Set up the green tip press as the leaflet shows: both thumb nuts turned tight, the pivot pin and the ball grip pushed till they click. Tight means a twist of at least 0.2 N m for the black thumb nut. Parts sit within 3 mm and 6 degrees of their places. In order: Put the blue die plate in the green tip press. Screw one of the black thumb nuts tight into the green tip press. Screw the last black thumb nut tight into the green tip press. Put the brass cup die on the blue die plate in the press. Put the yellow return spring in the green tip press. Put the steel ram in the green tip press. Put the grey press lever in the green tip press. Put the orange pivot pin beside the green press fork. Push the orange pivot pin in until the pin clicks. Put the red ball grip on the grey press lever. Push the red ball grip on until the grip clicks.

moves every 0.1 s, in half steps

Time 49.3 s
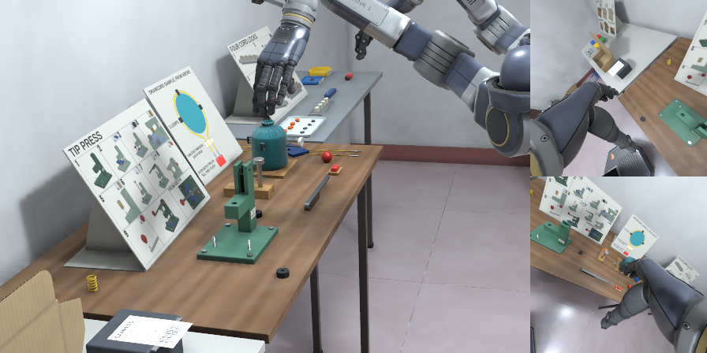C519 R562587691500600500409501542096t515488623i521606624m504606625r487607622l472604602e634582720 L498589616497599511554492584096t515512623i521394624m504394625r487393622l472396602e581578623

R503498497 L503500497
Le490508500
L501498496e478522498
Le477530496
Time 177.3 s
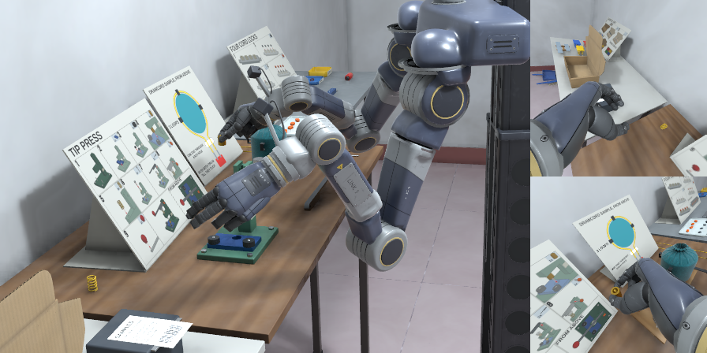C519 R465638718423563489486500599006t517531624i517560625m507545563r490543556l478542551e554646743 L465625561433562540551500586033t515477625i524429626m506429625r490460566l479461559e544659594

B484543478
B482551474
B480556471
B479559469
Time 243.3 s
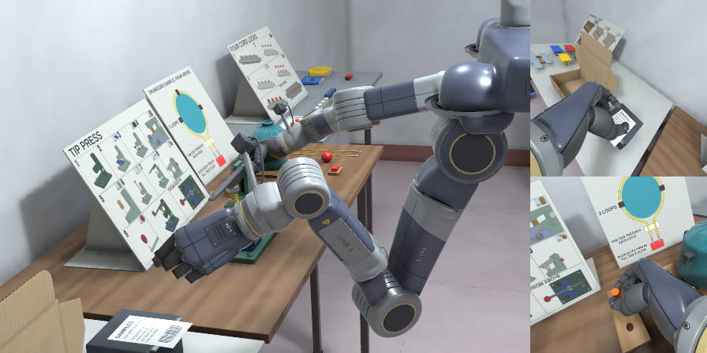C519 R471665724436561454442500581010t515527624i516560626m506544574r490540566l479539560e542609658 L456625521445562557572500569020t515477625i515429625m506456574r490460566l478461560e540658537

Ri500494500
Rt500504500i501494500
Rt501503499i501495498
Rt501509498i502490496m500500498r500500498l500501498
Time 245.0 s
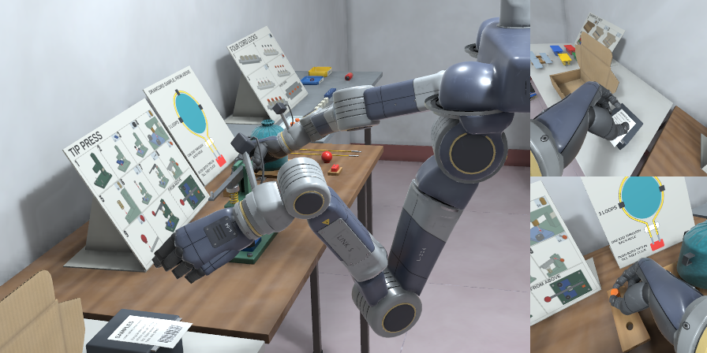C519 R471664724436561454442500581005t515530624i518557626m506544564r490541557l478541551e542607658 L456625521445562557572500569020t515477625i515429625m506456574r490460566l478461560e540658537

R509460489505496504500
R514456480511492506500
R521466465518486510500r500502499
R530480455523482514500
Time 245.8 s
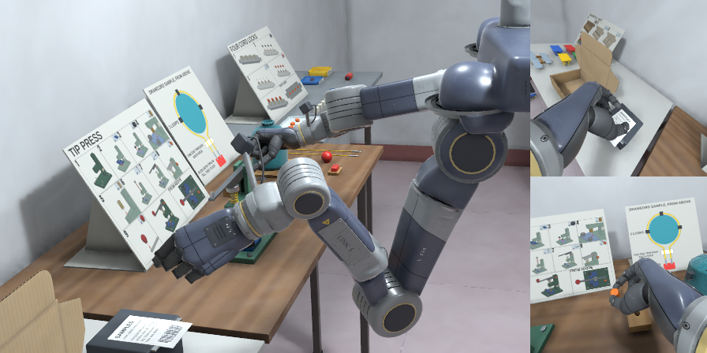C519 R481653709436564458428469563006t516530624i518557626m506545563r490543556l478542550e537605644 L456625521445562557572500569020t515477625i515429625m506456574r490460566l478461560e540658537

R534488450526478516500e499516476
R534488450526478516500e499516479
R533490447525478513500e499514479
R533490447525478513500
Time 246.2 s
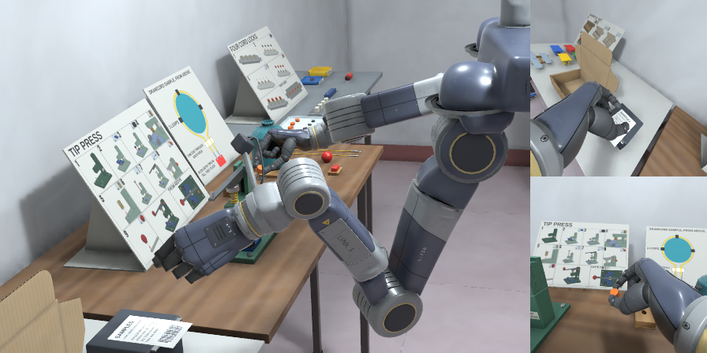C519 R488651698435565461424450542006t518530624i518557626m506545563r490543556l478542550e536608638 L456626521445562557572500569020t515477625i515429625m506456574r490460566l478461560e540658537

R532488449526476516500
R534490450526476516500
R534490450527478515500
R532490449527478515500
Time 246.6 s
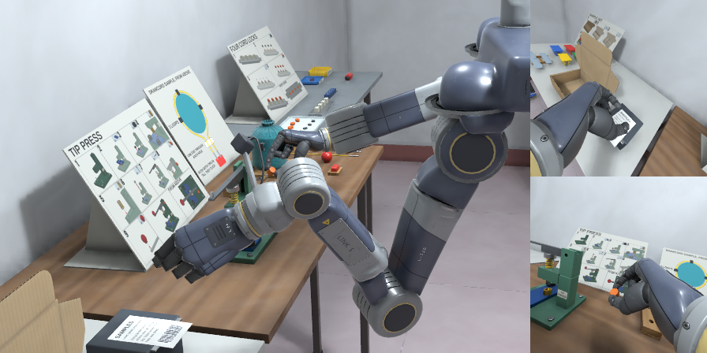C519 R495649686434566464426435517006t518530624i518557626m506545563r490543556l478542550e537613633 L456625521445562557572500569020t515477625i515429625m506456574r490460566l478461560e540658537

R532488449524478515500
R534490450524478515500
R534490453527480515500e538582461
R534490453527480515500e571630455
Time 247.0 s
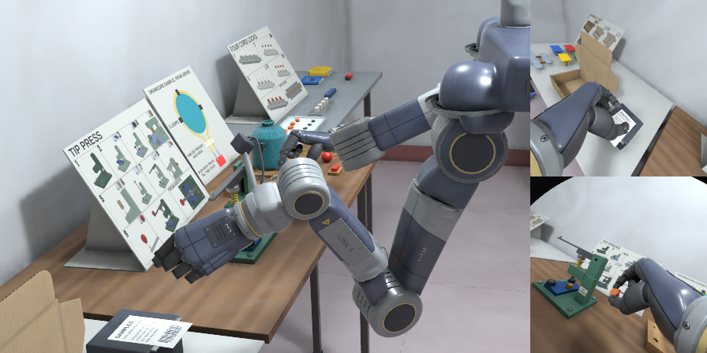C519 R502646676432566468433427492006t518530624i518557626m506545563r490543556l478542550e541623625 L456625521445562557572500569020t515477625i515429625m506456574r490460566l478461560e540658537

R533490447524476515500e583624465
R533488447524476518500e580596478
R529488449526478516500e571572483
R522488451526480516500e561556489
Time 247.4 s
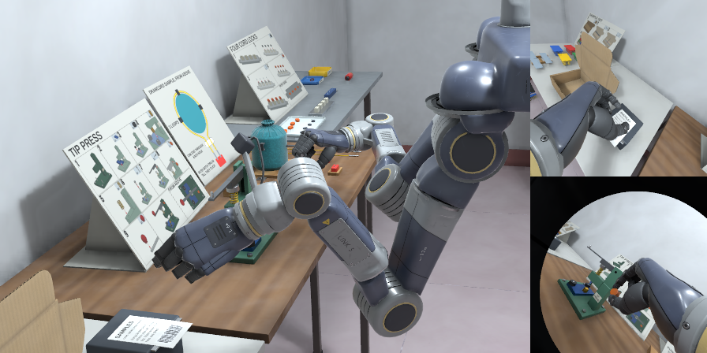C519 R508644664431565469445424465006t518530624i518557626m506545563r490543556l478542550e558645619 L456625521445562557572500569020t515477625i515429625m506456574r490460566l478461560e540658537

R510488456524478515500e552544499
R494486464524478515500e542532509
R473484470526478516500e528522516
R456484474526480516500e514512524
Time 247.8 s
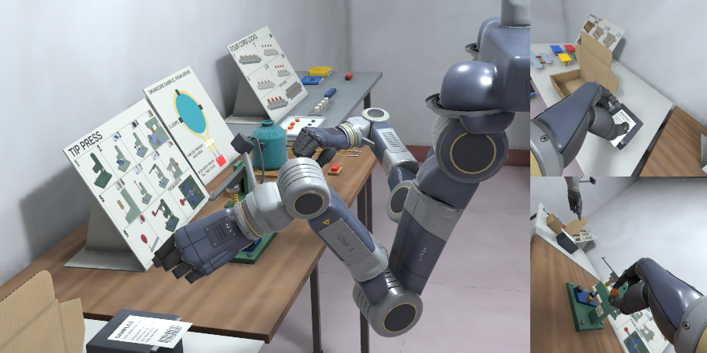C519 R507641656428563470461428442006t518530624i518557626m506545563r490543556l478542550e567652621 L456625521445561557572500569020t515477625i515429625m506456574r490460566l478461560e540658537

R453484479523482514500e502504525
R457486483518486512500e496498523
R471490489514490509500e496498517
R484494494508494506500e497500513
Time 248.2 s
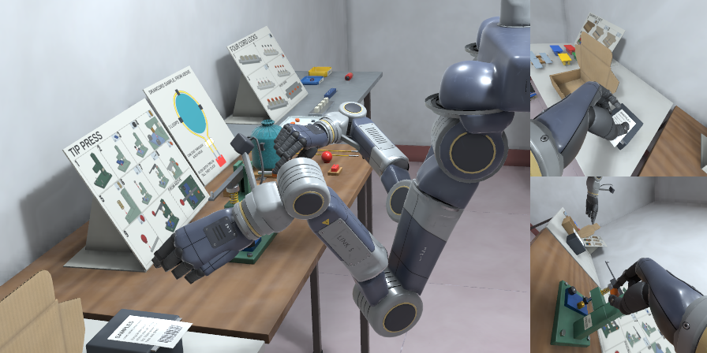C519 R498638652427562471473435429006t518530624i518557626m506545563r490543556l478542550e567653625 L456626521445562557572500569020t515477625i515429625m506456574r490460566l478461560e540658537

R494496498
hold
hold
hold
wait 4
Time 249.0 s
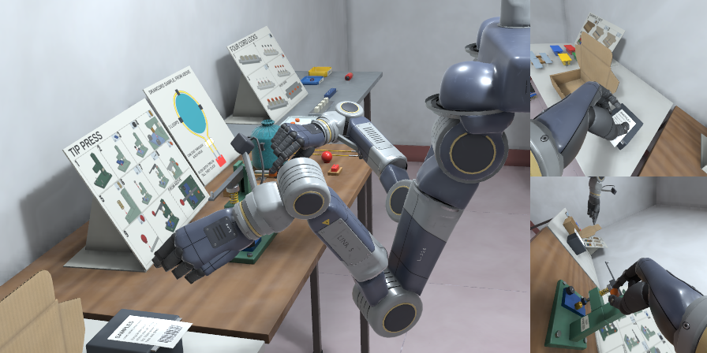C519 R496638651426561471475436428006t518530624i518557626m506545563r490543556l478542550e567653626 L456625521445562557572500569020t515477625i515429625m506456574r490460566l478461560e540658537

hold
hold
R500498500502502501500e509506502
R497498497502504504500e516510503
R495498496502506504500e518510500
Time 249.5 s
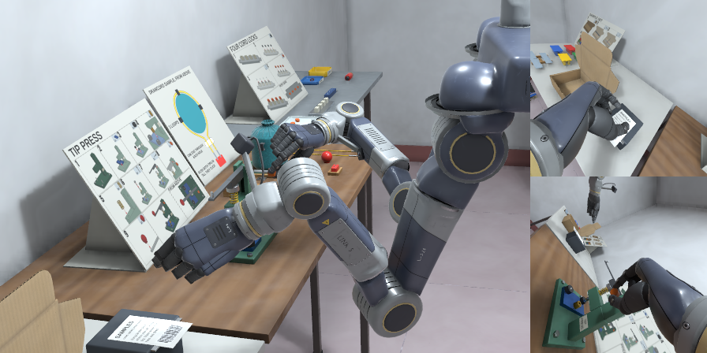C519 R495638651425560473475436427006t518530624i518557626m506545563r490543556l478542550e569654626 L456625521445562557572500569020t515477625i515429625m506456574r490460566l478461560e540658537

R495496496500506503500
R494496501500504503500
R493500502
R492500504
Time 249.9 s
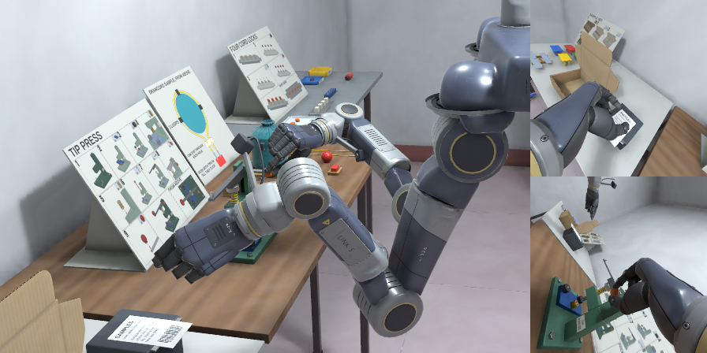C519 R493638651423559475474436428006t518530624i518557626m506545563r490543556l478542550e570654626 L456625521445562557572500569020t515477625i515429625m506456574r490460566l478461560e540658537

R492498504
R495498503
R495498503
R493498502
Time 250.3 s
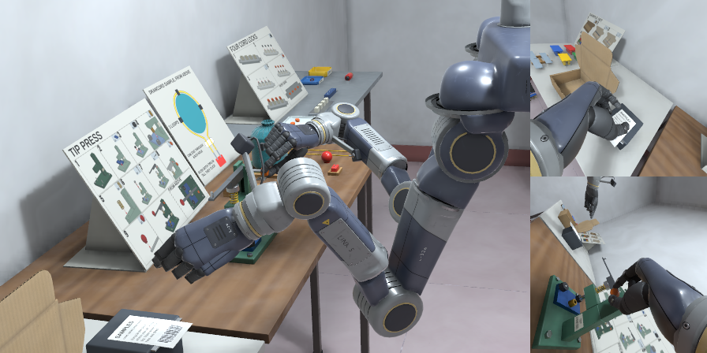C519 R491637652423559475474436428006t518530624i518557626m506545563r490543556l478542550e569654627 L456625521445562557572500569020t515477625i515429625m506456574r490460566l478461560e540658537

R493500502
R493500502
R493498502
R495498503
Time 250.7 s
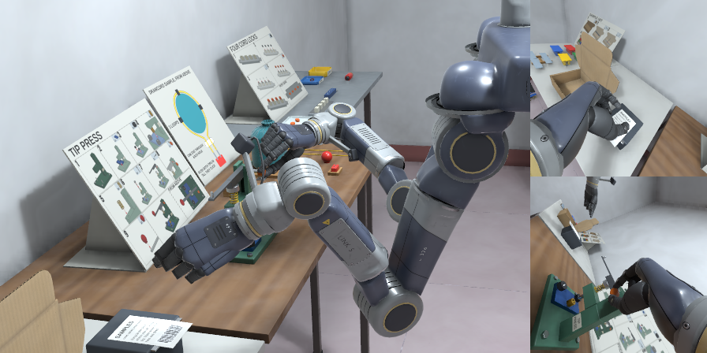C519 R490637652423559475474436428006t518530624i518557626m506545563r490543556l478542550e568653627 L456625520445561557572500569020t515477625i515429625m506456574r490460566l478461560e540658537

R493500505
R491500505
R488500505
R489500507
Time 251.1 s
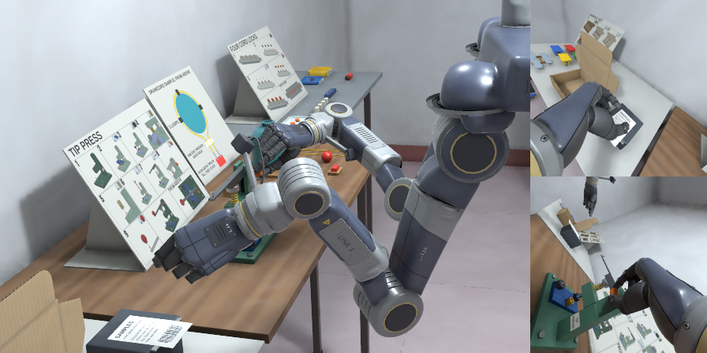C519 R488637653423559475474436428006t519530624i518557626m506545563r490543556l478542550e566652628 L456625520445561557572500569020t515477625i515429625m506456574r490460566l478461560e540658537

R491500505
R503500500
hold
hold
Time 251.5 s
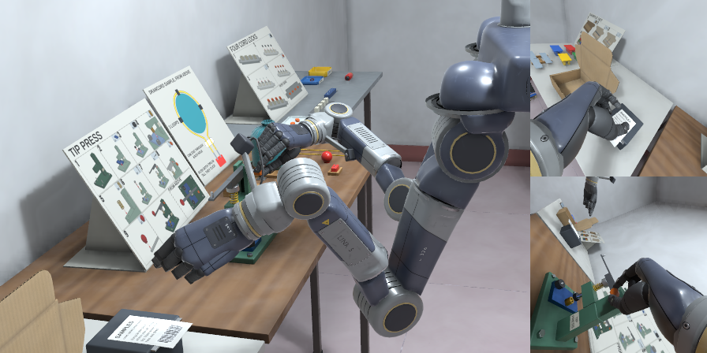C519 R488637653423559475474436428006t518530624i518557626m506545563r490543556l478542550e566652628 L456626521445562557572500569020t515477625i515429625m506456574r490460566l478461560e540658537

hold
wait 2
R503500500t500508498i500491497
R504500501t500499500i500499500
R504500501t500498500i500501500
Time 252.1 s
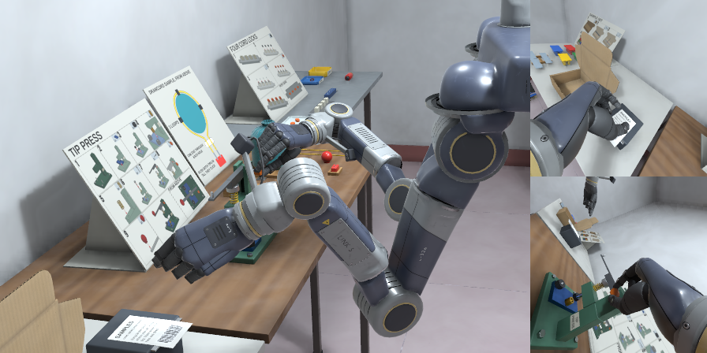C519 R488637653423559475474436428006t518530624i518557626m506545563r490543556l478542550e567652628 L456625521445562557572500569020t515477625i515429625m506456574r490460566l478461560e540658537

R506500499t500497500i500502500
R510500498t500497500i500503500
R513498497t500493500i500511499m500499503r500499502l500499501
R513498497t499496500i499510499m500499507r500496504l501498505
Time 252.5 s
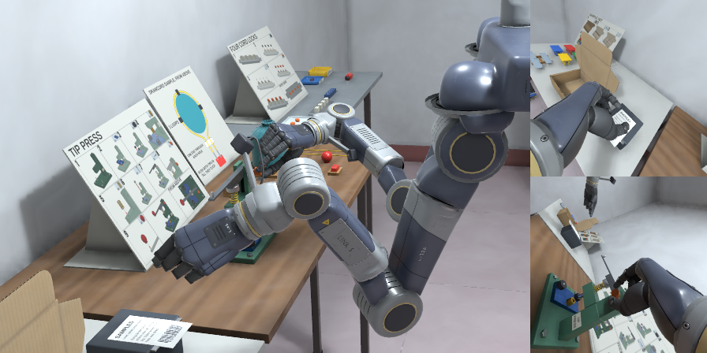C519 R489638653423559475474436428011t518526624i518561626m506545563r490543556l478542550e568653627 L456626521445562557572500569020t515477625i515429625m506456574r490460566l478461560e540658537

R513498497t498499500i498507499m500498507r500499505l500499504
R512498495t498501500i498502500m500500506r500499503l501498504
R512500495i498500500m500500505r500501504l500499504
R513500497m500500502l501499504
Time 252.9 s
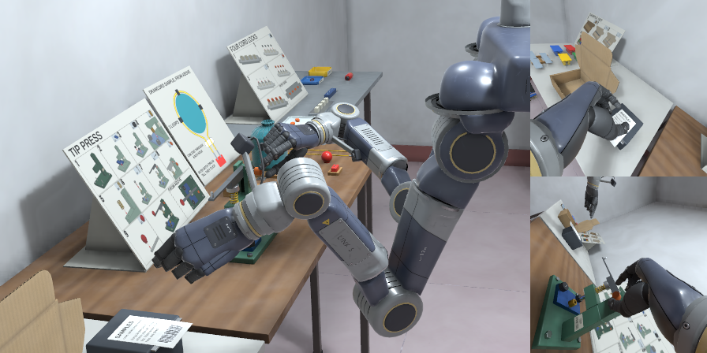C519 R491637652423559475474436428018t516524624i516569625m506543571r490541561l478539555e569654627 L456625521445562557572500569020t515477625i515429625m506456574r490460566l478461560e540658537

R513498497t499500500m500500502r500501503l500500503
R514498496r500500502
R511500496l500500501
R507500498r500499501
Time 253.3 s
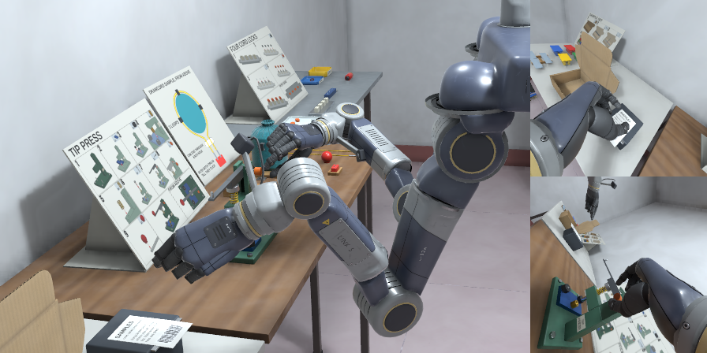C519 R494638651423559475474436428018t515524624i515570625m506543573r490541565l478539559e571655626 L456625521445562557572500569020t515477625i515429625m506456574r490460566l478461560e540658537

Rm500500501r500499501
R503498500
Rr500499501
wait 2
R495500503t500504500i500496500
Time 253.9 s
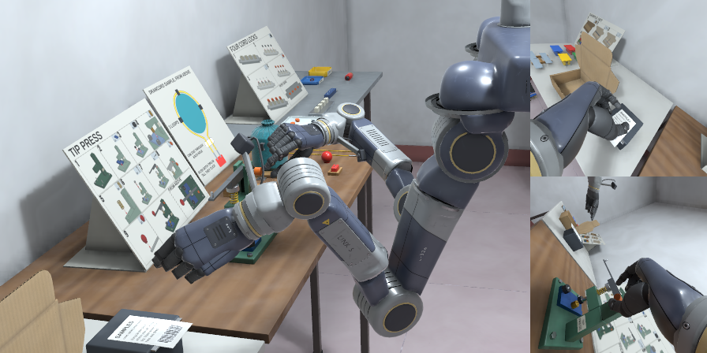C519 R494638651423559475474436428017t515524624i515569625m506543574r490540566l478539559e571655626 L456625521445562557572500569020t515477625i515429625m506456574r490460566l478461560e540658537

R488502508
R492502506t500504500i500495500
R499500502t500504500i500495500
R503498500500502500500t500504500i500495500
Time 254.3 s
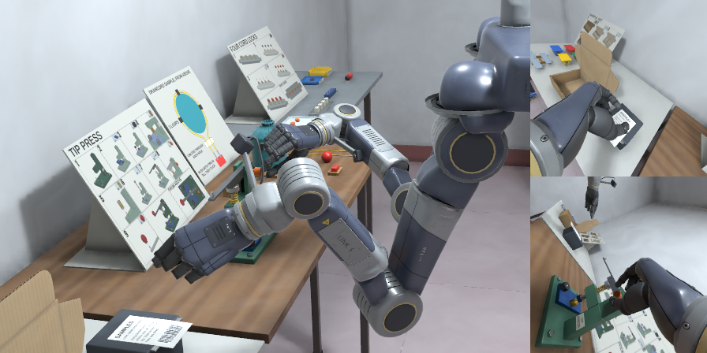C519 R492638652423559475474436428010t515528624i515564625m506543574r490540566l478539559e570654627 L456626521445562557572500569020t515477625i515429625m506456574r490460566l478461560e540658537

R503498500t500504500i500495500
Rt500504500i501495500
Rt500504500i501495500
Rt500504500i501495500
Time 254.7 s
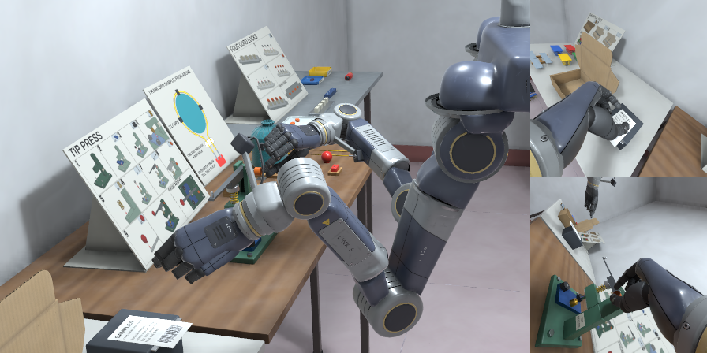C519 R492638652423559476473436428002t515534624i516558626m506543574r490540566l478539559e570654627 L456625521445562557572500569020t515477625i515429625m506456574r490460566l478461560e540658537

Rt500504500i500495500
Rt500504500i500495500
Rt499504500i500495500
Rt500504500
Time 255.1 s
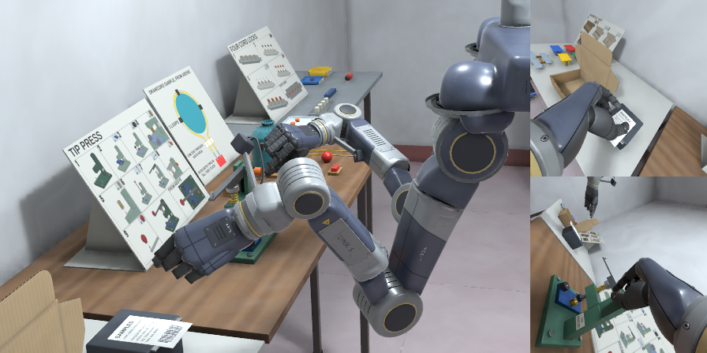C519 R492638652423559476473436428000t515538624i516553626m506543574r490540566l478539559e570654627 L456625521445562557572500569020t515477625i515429625m506456574r490460566l478461560e540658537

R500500500t500504500
R496500502t500502500i500498500
R493498502t501505498i501495498m500500499r500500499l501500499
R493498502t500505498m500500497r500500497l501501498
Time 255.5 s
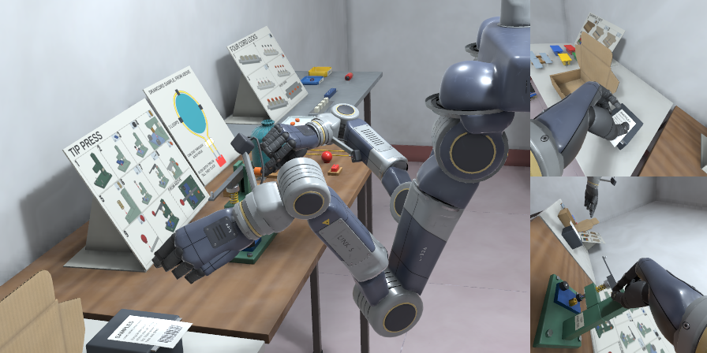C519 R491638652423559476474436428000t515539624i517551625m506543574r490540566l479539559e569654627 L456625521445562557572500569020t515477625i515429625m506456574r490460566l478461560e540658537

R493498505l501500497
R491500505t500507498i501492498m500500497r500500497l500500498
R486500507t501511497i502488496m500500497r500500497l500500498
R485500508t501512496i502487495m500500497r500500497l500500498
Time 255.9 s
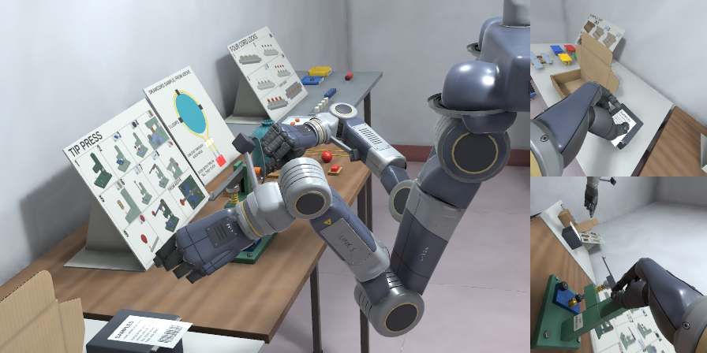C519 R490638652423559475474436428000t516539625i518549625m506543570r490540562l479539556e568653627 L457625520445561557572500569020t515477625i515429625m506456574r490460566l478461560e540658537

R484500510m500500497r500500497l501501498
R482502509m500500497r500500497l501501498
R484502507m500500497l500501498
R485500508m500500497r500501498l500500498
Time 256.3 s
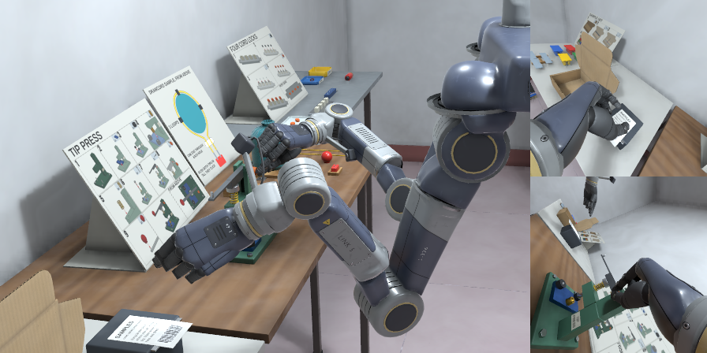C519 R488638653423559475474436428000t516539625i518550625m506543566r490540559l479540553e567652628 L456625520445561557572500569020t515477625i515429625m506456574r490460566l478461560e540658537

R485500508m500500497r500501498l500500498
R484500507m500501498l500501498
R482502509m500501498r499501499
R478502511m500501499
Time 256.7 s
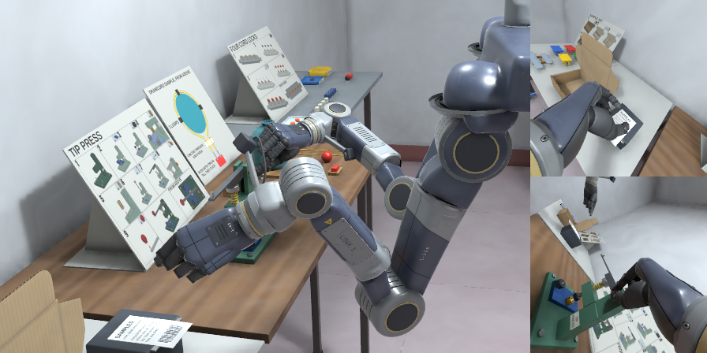C519 R487638653424559475474436428000t516539625i518549625m506544563r490541557l478541551e566652629 L457625520445561557572500569020t515477625i515429625m506456574r490460566l478461560e540658537

R474502512m500501499r499501499
R497502503500502500500r500502499
hold
hold
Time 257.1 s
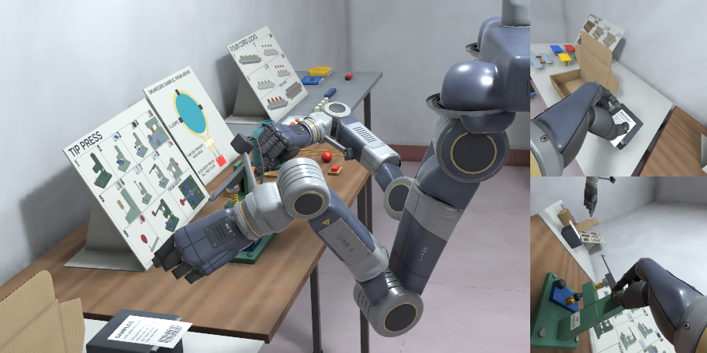C519 R488638653424560474474436428000t516539625i518549625m506545563r490543556l478541551e566652629 L456626521445562557572500569020t515477625i515429625m506456574r490460566l478461560e540658537

hold
hold
hold
R503500503500504503500t501511496i501491496m500500501
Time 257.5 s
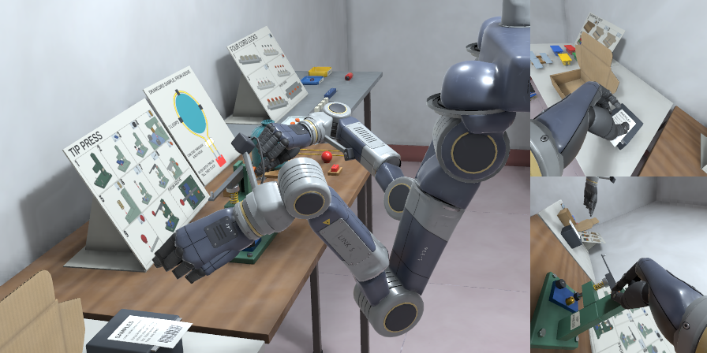C519 R488638653424560475474436428000t516539624i518549625m506545563r490543556l478541551e566652629 L456625520445561557572500569020t515477625i515429625m506456574r490460566l478461560e540658537

R511500499t500501498i499501499m500499505r500500503l501499502
R519494503t500490500i498515501m500498508r500497505l501498506
R525484505t500485500i498519500m500497509r500497509l500498505
R530478507m500498505l500499503
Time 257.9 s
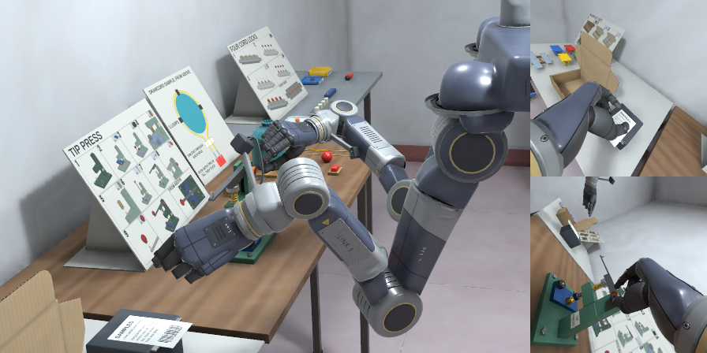C519 R491636654423559476473436428009t515529624i516564625m506542572r490540563l479539556e568653628 L456625521445562557572500569020t515477625i515429625m506456574r490460566l478461560e540658537

R534476510i499509500m500500502r500500504l500500502
R531476510m500501502r500500502
R526480509l500500502e509504518
R519486505l500500502e515508520
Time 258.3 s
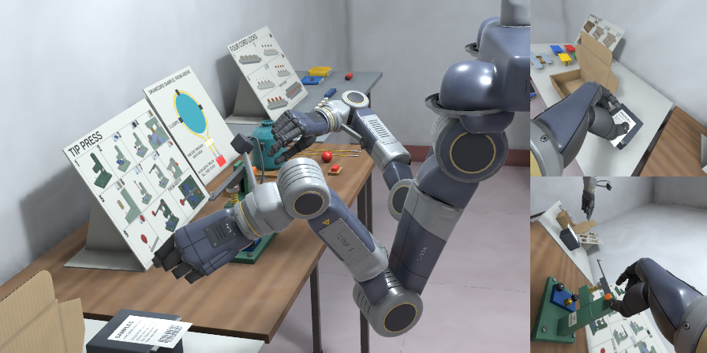C519 R497631656423559476473436428017t515524624i515569625m506543574r490540566l478539558e569654631 L456625521445562557572500569020t515477625i515429625m506456574r490460566l478461560e540658537

R513492503m500501501e510506513
R507494501e502502507
hold
hold
R503500500
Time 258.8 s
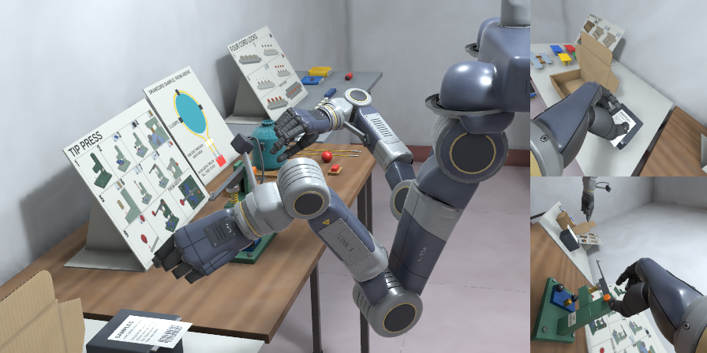C519 R498631656423559476473436428017t515524624i515569625m506544574r490540566l478539559e570654632 L456626521445562557572500569020t515477625i515429625m506456574r490460566l478461560e540658537

R503500503t500495500i500505500
R509504518493506499500t500487500i500513500
R513510534484512497500t500484500i500515500
R520516551477518496500
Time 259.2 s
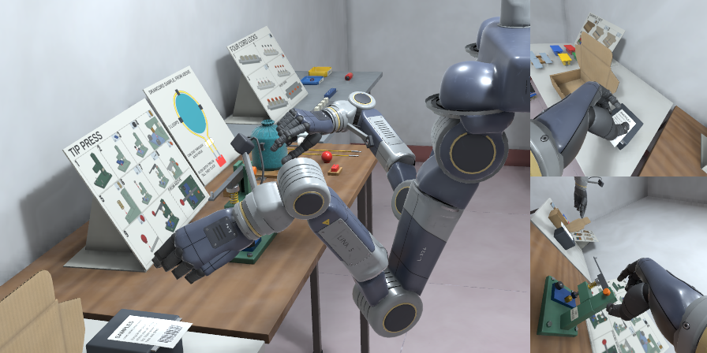C519 R500632661422558476468431435037t515512624i515583626m506544574r490540566l478539559e571655633 L456625521445562557572500569020t515477625i515429625m506456574r490460566l478461560e540658537

R524518562474524497500
R526520566473526495500i500502500
R525520564473524495500
R525520564473524495500
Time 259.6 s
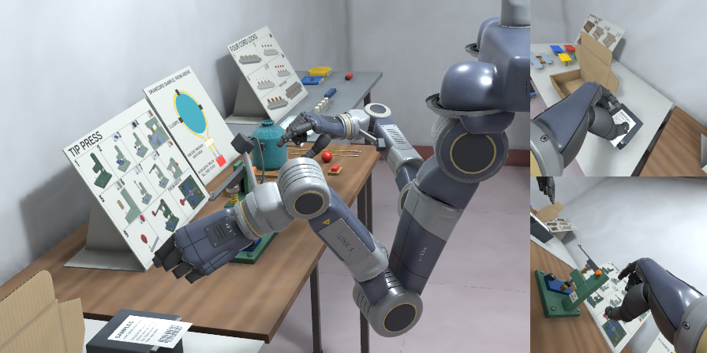C519 R505637676420556479456421458042t515508624i515586626m506544574r490540566l478539559e574657634 L456625521445562557572500569020t515477625i515429625m506456574r490460566l478461560e540658537

R525518564473526495500
R525518564471526494500
R525520564471524494500e495496506
R526520566473524495500
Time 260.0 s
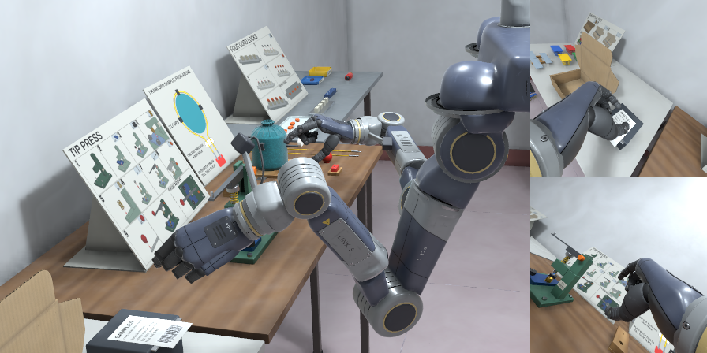C519 R510641689419555481448417483042t515508624i515586626m506544574r490540566l478539559e575657635 L456625521445562557572500569020t515477625i515429625m506456574r490460566l478461560e540658537

R525518564473526495500
R525518564473526495500
R525520564473524495500
R525518564473524495500
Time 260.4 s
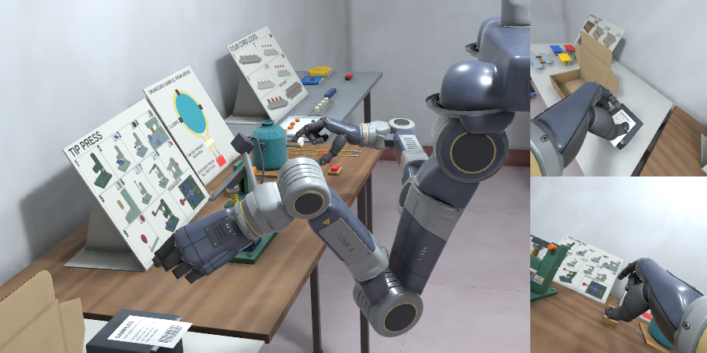C519 R515645704417554485444418511042t515508624i515586626m506544574r490540566l478539559e574656638 L456625521445562557572500569020t515477625i515429625m506456574r490460566l478461560e540658537

R525518564473526495500
R525518564473526495500
R523518563471526494500
R523518563471526494500e486488520
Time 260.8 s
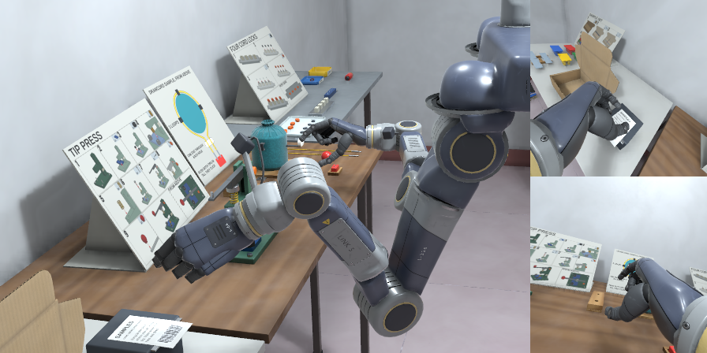C519 R520650720417554489447427543042t515508624i515586626m506544574r490540566l478539559e573655642 L456625521445562557572500569020t515477625i515429625m506456574r490460566l478461560e540658537

R525518564473526495500e484486523
R525518564473524495500
R525518564473524495500
R525518564474526494500
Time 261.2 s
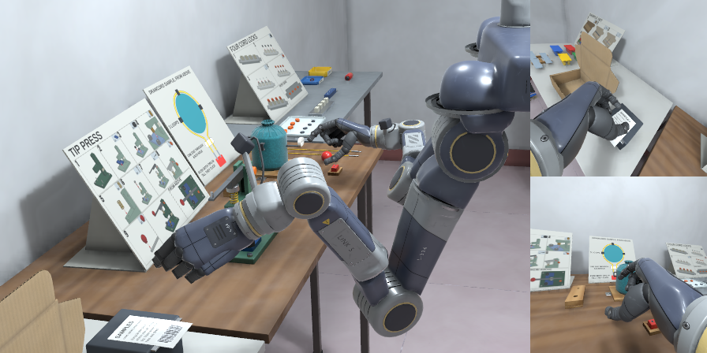C519 R526654735417555493455440566042t515508624i515586626m506544574r490540566l478539559e571652648 L456625521445562557572500569020t515477625i515429625m506456574r490460566l478461560e540658537

R525518564474526494500
R523518563473526495500
R523518563471526494500
R523516563471524494500
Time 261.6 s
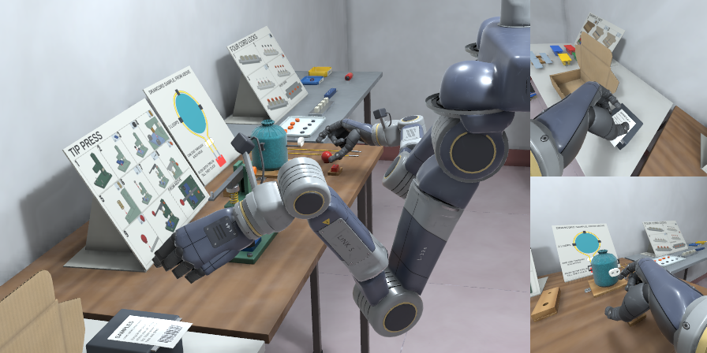C519 R531659749418558496467459585042t515508624i515586626m506544574r490540566l478539559e569648654 L456625521445562557572500569020t515477625i515429625m506456574r490460566l478461560e540658537

R525516564473524495500
R525518564474526494500e489472538
R523518563474526494500
R522516565473526495500
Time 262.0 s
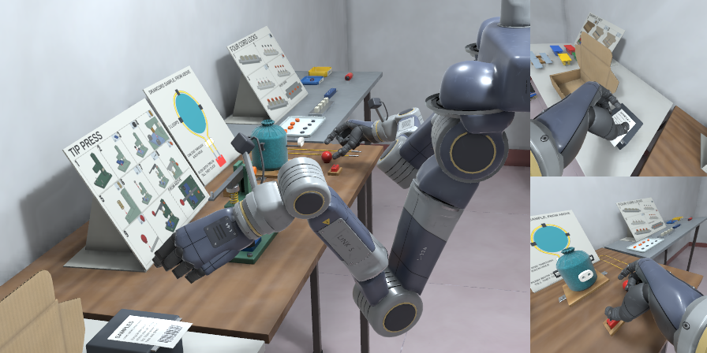C519 R535663764420560499483479596042t515508624i515586626m506544574r490540566l478539559e568642663 L456625521445562557572500569020t515477625i515429625m506456574r490460566l478461560e540658537

R523516563473526495500
R521514556477522494500
R517510545481518495500
R513506531485514496500
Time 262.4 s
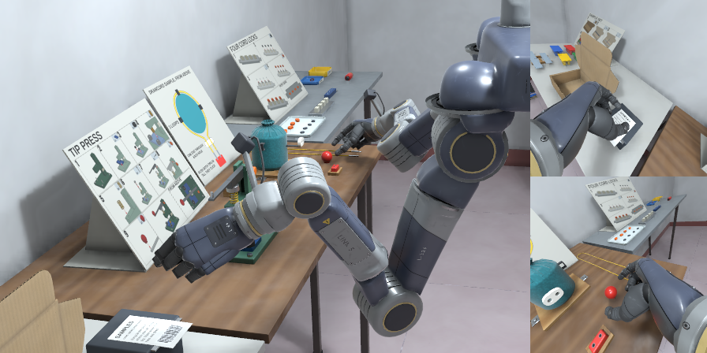C519 R540667776422562501498497600042t515508624i515586626m506544574r490540566l478539559e569636673 L456625521445562557572500569020t515477625i515429625m506456574r490460566l478461560e540658537

R509504518491508498500
R505500507496504499500
R502498501
hold
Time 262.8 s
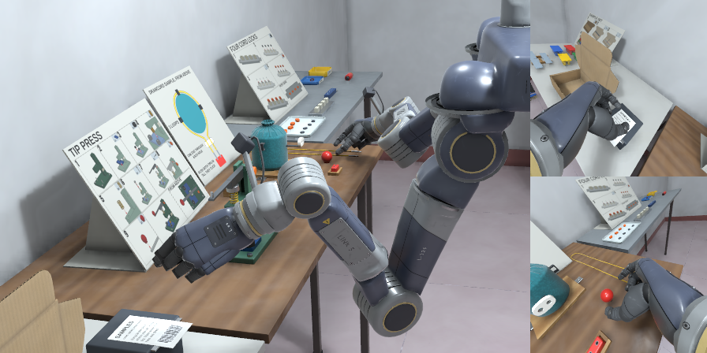C519 R540667778422563501501500600042t515508624i515586626m506544574r490540566l478539559e570634675 L456625521445562557572500569020t515477625i515429625m506456574r490460566l478461560e540658537

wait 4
R501498496
hold
hold
hold
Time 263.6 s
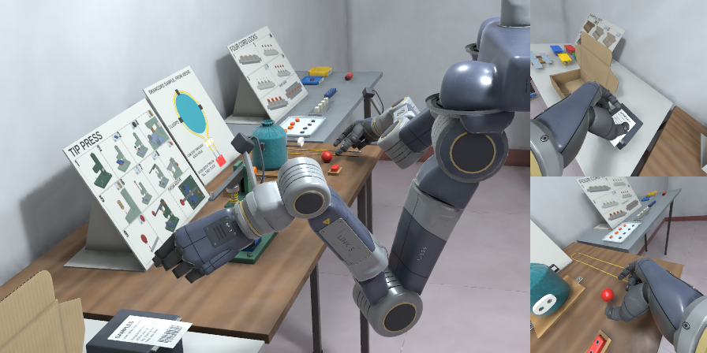C519 R540667778422563501501500600042t515508624i515586626m506544574r490540566l478539559e570634675 L456625521445562557572500569020t515477625i515429625m506456574r490460566l478461560e540658537

R490504497t500506500i500495500
R481512495
R475516495t500506500
R476518498t500504500i500495500
